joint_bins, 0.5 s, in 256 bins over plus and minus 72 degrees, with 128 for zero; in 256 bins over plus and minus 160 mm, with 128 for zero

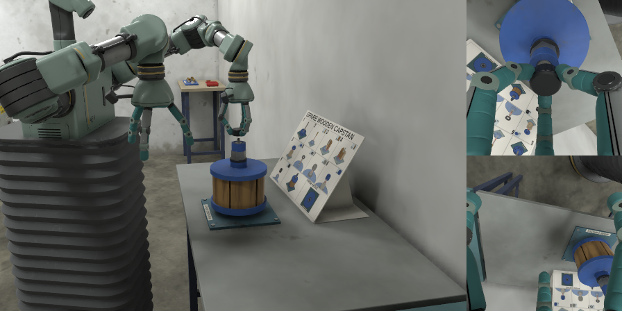R joints 115 63 -90 118 -117 131 100, 383 -319 327, 0 0 -100, 0 100 0, 142, tips 0 -82 147, 71 41 147, -71 41 147. L joints 117 10 -116 80 148 -91 97, 536 29 275, 0 -1 -100, -98 -19 0, 28, tips 0 22 146, 19 -10 146, -19 -10 146. Torso joints 380. Base. Camera 678 -1242 599, -12 95 -30, 99 12 0

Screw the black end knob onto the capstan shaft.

128 128 128 128 128 128 128 255 128 128 128 128 128 128 128 128 128 127 128 128 128 127 129 128 23 128 128 128 128 128 128 128 128 128 128 128 128 128
